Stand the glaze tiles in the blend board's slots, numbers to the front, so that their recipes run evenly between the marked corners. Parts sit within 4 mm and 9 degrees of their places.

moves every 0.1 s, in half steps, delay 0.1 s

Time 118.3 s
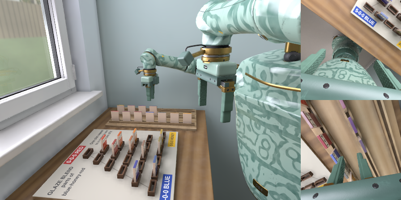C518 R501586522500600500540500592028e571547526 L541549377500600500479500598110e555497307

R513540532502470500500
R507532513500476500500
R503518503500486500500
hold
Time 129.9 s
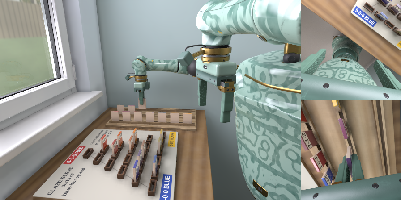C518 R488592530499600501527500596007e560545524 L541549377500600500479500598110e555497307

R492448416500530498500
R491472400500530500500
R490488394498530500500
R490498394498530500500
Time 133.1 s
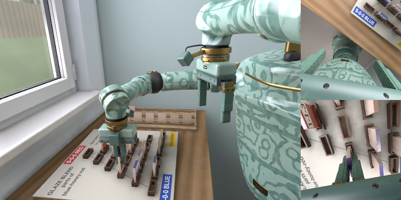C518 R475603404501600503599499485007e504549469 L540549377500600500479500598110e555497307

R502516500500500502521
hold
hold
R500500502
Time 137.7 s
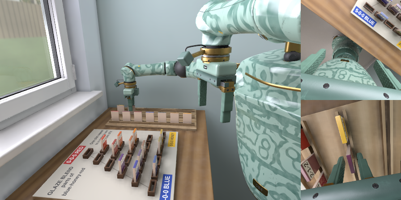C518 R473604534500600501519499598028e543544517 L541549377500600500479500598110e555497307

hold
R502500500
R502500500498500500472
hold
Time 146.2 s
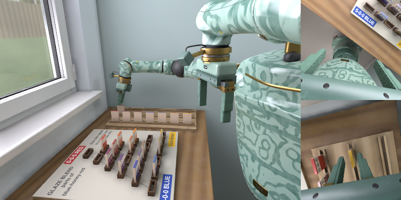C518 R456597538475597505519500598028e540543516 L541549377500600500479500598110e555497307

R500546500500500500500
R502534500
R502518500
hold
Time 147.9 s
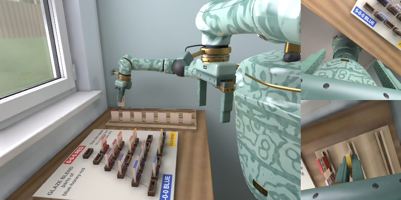C518 R458589535476597509534499594007e541543516 L540549377500600500479500598110e555497307

R551466434500536500500
R558484428500536500500
R560494426498536498500
R561500424498536498500
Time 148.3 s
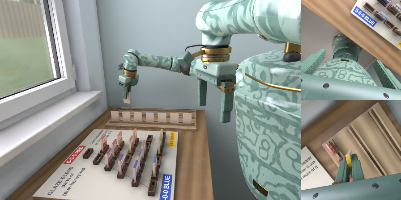C518 R469582522478596517559499581007e551542521 L541549377500600500479500598110e555497307

R561502424498536498500
R559502424498536498500
R559502424500536498500
R561502422500536498500
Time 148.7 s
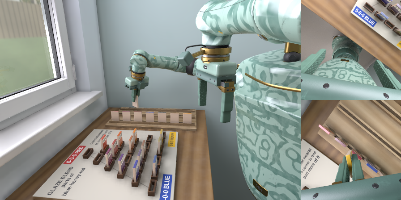C518 R482582505483596521578500562007e556543523 L541549377500600500479500598110e555497307

R561502422498536498500
R561502424498534498500
R559502424500534498500
R559502424499536496500
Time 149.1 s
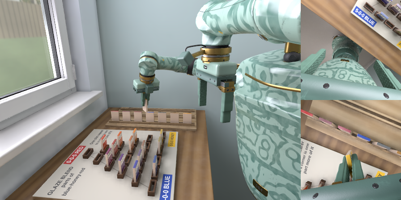C518 R495582489489596525592500539007e555543522 L541549377500600500479500598110e555497307

R561506422497536497500
R559518424498536498500e462492486
R557530431500536498500e459492482
R544546446500536498500e464500485
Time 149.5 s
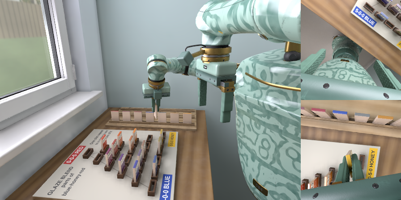C518 R507585473496596527599500513007e548542520 L541549377500600500479500598110e555496307

R531558463498534498500e475508487
R516552480498530498500
R509536494498524498500
R504518499
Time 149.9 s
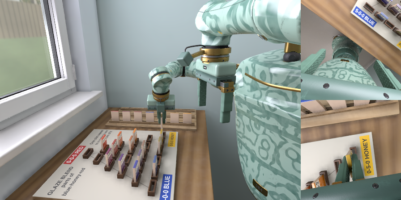C518 R512596466503596527599500488007e542543517 L540549377500600500479500598110e555497307

R502506500500504500500
hold
hold
R503508497
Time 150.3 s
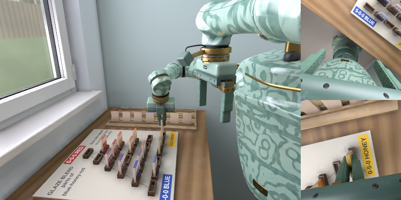C518 R513597466505596527599499485007e542543517 L540549377500600500479500598110e555497307

R505520495500498498500
R503528497
R502530500
R500524500
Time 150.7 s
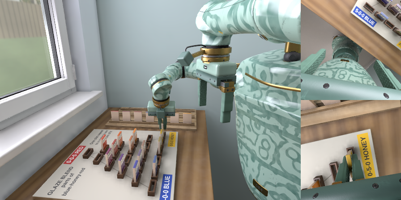C518 R513602466505596527599498485007e541544516 L540549377500600500479500598110e555497307

R500514500500500500521
R502506500
hold
hold
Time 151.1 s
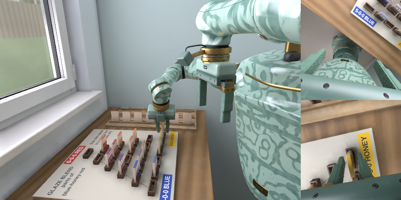C518 R513605466506596527599498485028e541545516 L541549377500600500479500598110e555497307

R500496500
R500484500
R500468502
R502454502498494500500
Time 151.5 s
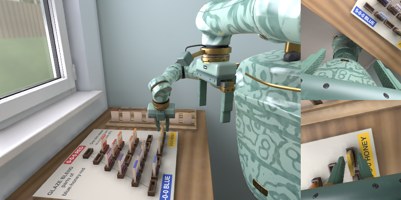C518 R513603466505596527599498486028e541545516 L540549377500600500479500598110e555497307

R500444500496488501500
R499440504492478502500
R500442510490468502500
R504446520488464501500
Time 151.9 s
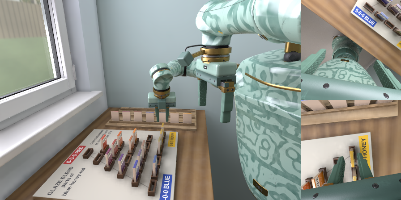C518 R513591466501597523600499498028e544542518 L540549377500600500479500598110e555497307

R504450528487464499500
R506460538489464498500
R512470545489464496500
R517478550489464496500
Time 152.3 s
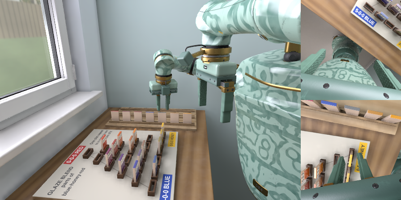C518 R514581473497599513597499526028e556542522 L540549377500600500479500598110e555497307

R521486551489464496500
R527494549491464494500e570514512
R534498546491464494500e567516506
R542498542491464494500
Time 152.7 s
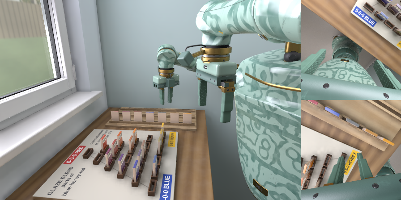C518 R519579484499600503586499551028e571545526 L541549377500600500479500598110e555497307

R547500539492464491500
R550502532492462491500
R553504528492462491500
R558508522494464489500
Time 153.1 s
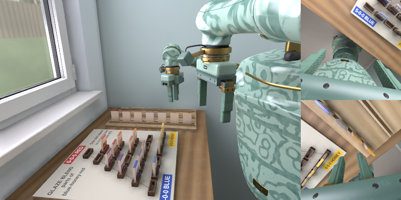C518 R531579493506600495566500575028e590545526 L540549377500600500479500598110e555496307

R559514516494464489500
R553524511494464489500e547492488
R549534508493464487500e539496490
R538544506495464487500e523494493
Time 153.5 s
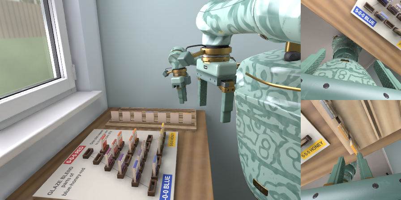C518 R542583496515599493546499589028e599543524 L541549377500600500479500598110e555497307

R528550504497464488500
R515542503498470490500
R508528500498476492500
R502512500499486496500
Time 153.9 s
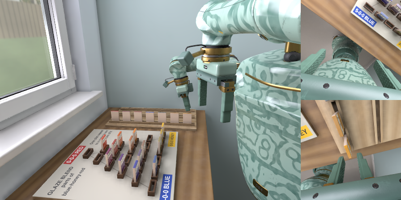C518 R547593496525597495523499597028e602542523 L541549377500600500479500598110e555497307

hold
R500500500
hold
R502502500
R501516496
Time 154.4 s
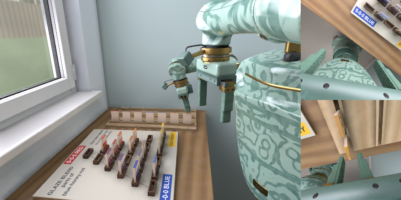C518 R547594496526597496519499598028e601541523 L541549377500600500479500598110e555497307

R500532492498502500500
R498544492e498522502
R500546498500500502500e500522500
R500534500
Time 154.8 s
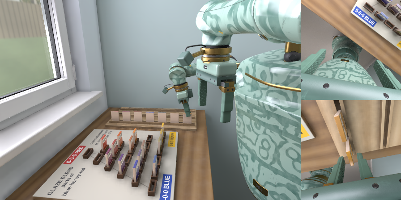C518 R547600495526596495519500598028e600544523 L541549377500600500479500598110e555497307

R500518500
R500506500
R502502500
hold
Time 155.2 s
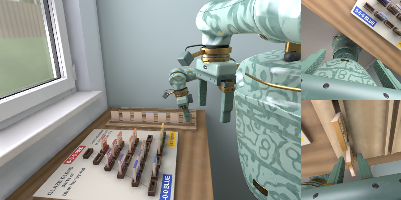C518 R547606495525597495519500598028e600545523 L541549377500600500479500598110e555497307

R500498500500500500472
R500498500
hold
hold
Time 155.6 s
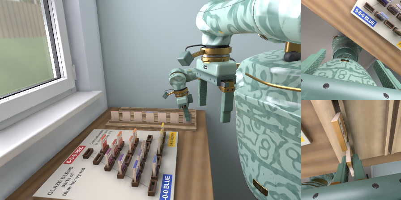C518 R547606495525597495519500598007e600545523 L541549377500600500479500598110e555497307

R502498500
R502488500
R500474500500502500500
R500456500500508500500
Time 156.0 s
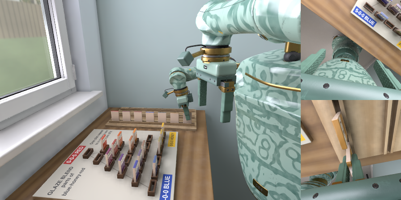C518 R547604495525597495519500598007e601545523 L541549377500600500479500598110e555497307

R500444498500516500500
R496438493500526500500e498500500
R487440486500534500500
R472448475500536498500
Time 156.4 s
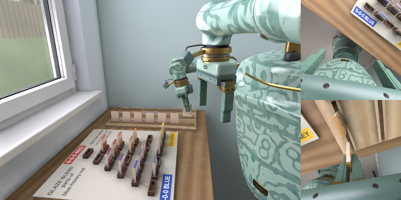C518 R545590494523597491537500593007e600544523 L541549377500600500479500598110e555497307

R460460468500536498500
R453474461498536500500
R450484459498536500500
R448490460500536500500e434520506
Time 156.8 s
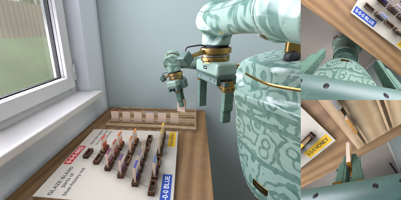C518 R537584487521597486558499581007e591545525 L541549377500600500479500598110e555497307

R446494458500536502500e433522502
R446498456498536502500e438512499
R448500458498536500500
R448498458498536500500
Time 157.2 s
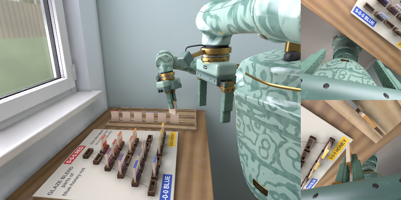C518 R525583478517597481578499563007e577549526 L541549377500600500479500598110e555497307

R448498458500536502500
R446500458500536502500
R446502458498536500500
R448506458498536500500
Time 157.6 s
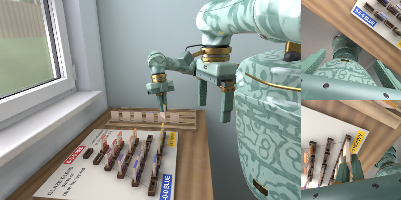C518 R513584468511597478592499539007e564547525 L541549377500600500479500598110e555497307

R448510460498536502500
R451522463498536502500
R456532466500536500500
R468544476500536500500
